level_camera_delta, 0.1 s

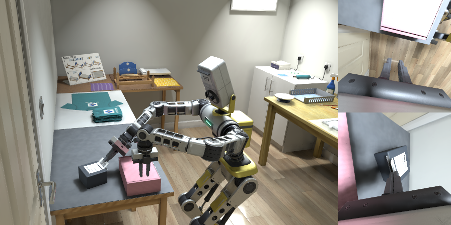R -295 854 1405, -63 63 -45, -51 -78 -37, 0. L -78 788 1190, -1 100 0, 96 0 29, 19. Base. Camera 955, 2 38 93, 100 -4 0

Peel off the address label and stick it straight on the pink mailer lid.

R499504499501500498500 L499501500 B500500500
